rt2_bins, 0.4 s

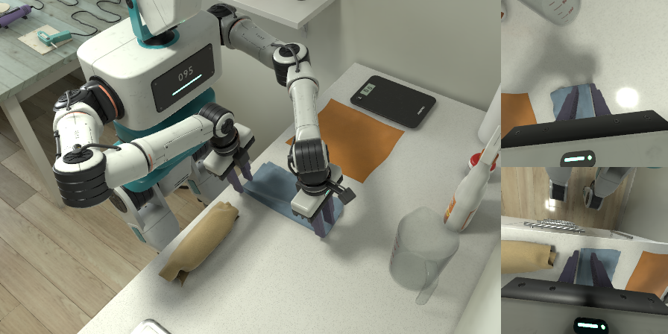R 345 -32 948, 3 24 -97, -4 97 24, 30. L 582 -16 947, 12 17 -98, 4 -98 -17, 30. Base. Camera 864 -595 1837, -44 51 -74, 77 64 -3

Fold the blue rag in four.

0 131 122 143 132 136 105 182 124 140 144 113 128 153 182 128 128 128
